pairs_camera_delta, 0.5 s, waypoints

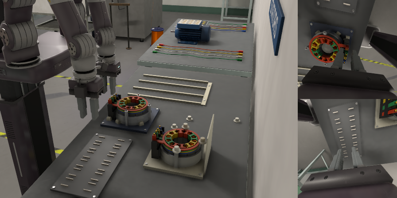R -188 48 999, 1 89 46, 96 13 -27, 30. L -163 -35 1284, 0 89 46, -95 -14 28, 26. Base. Camera 687, -1 -89 -46

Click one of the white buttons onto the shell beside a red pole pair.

R: position x=-2 y=-3 z=+1 rotation rx=-0.6 ry=+0.2 rz=-0.3 | L: position x=-2 y=-3 z=+1 rotation rx=-0.2 ry=+0.1 rz=+0.1 | base forward=+17 left=-4 turn_left=+0.0
